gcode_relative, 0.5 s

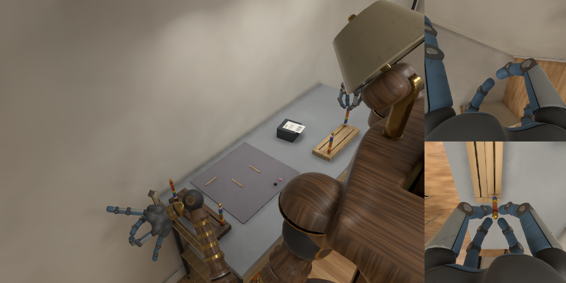R 468 -865 1024, 0 0 -100, 69 -72 0, 25, tips 0 -22 179, 23 0 179, -1 22 178, -23 0 178. L 646 508 1066, 43 83 -36, 79 -54 -28, 12, tips 0 16 163, 144 0 159, 0 -16 163, -143 0 160. Base. Camera -98 653 2023, 60 -49 -63, -69 -72 -10

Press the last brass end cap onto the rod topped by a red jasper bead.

T1 G91 G1 X-2.0 Y0.7 Z43.9 A0.0 B0.0 C0.0 S58.6
T1 M100 (thumb) 0.0 -17.0 0.0
T1 M100 (index) 16.8 0.2 0.0
T1 M100 (middle) 0.3 16.6 0.3
T1 M100 (ring) -16.7 0.0 -0.1
